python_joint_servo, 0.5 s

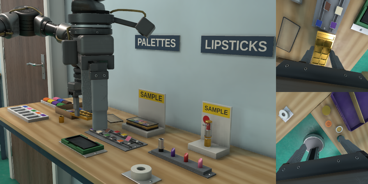R joints 140 38 -128 109 -75 34 153, 479 -323 1083, 0 0 -100, 0 -100 0, 110. L joints 112 44 -123 94 -71 14 -103, 544 382 903, 0 0 -100, -88 -48 0, 52. Torso joints 676. Camera 409 -807 1207, 28 94 -19, 96 -29 0
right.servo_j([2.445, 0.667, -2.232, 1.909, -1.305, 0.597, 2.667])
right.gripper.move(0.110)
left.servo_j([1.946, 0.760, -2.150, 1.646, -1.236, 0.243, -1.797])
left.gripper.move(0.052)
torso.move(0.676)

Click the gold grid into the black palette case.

right.servo_j([2.448, 0.666, -2.232, 1.906, -1.307, 0.601, 2.664])
left.servo_j([1.916, 0.567, -2.055, 1.815, -1.219, 0.207, -1.482])
left.gripper.move(0.042)
torso.move(0.674)
